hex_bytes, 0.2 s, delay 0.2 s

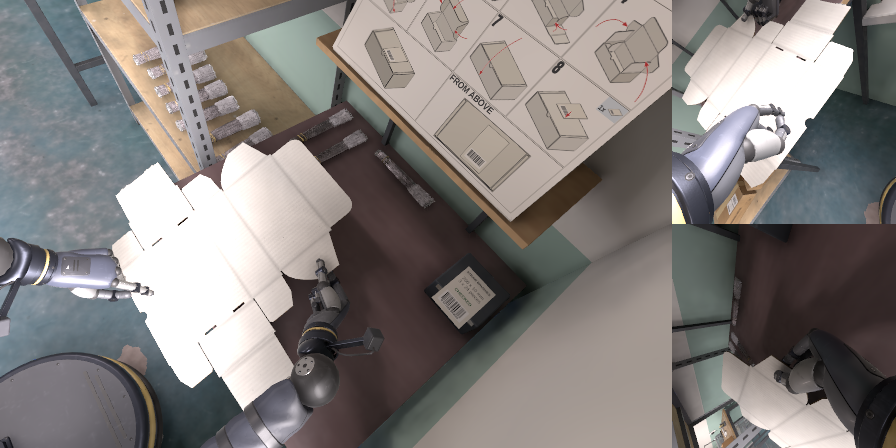R 58 654 251, -28 1 96, 57 80 16, 0, tips 16 39 124, 16 53 126, 6 43 69, -10 40 61, -21 39 55. L -346 742 210, 0 100 0, -97 0 -24, 0, tips 33 -79 94, 29 -111 121, 5 -40 64, -10 -38 59, -22 -38 55. Base. Camera 1528, 11 88 46, 99 -13 0

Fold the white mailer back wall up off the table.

800800800800800800FFF7F57F28048008008008008017E880180C7ED7FB80E7F182B63477F800805662FFF800800800800800800800800800800800800800800800800800800
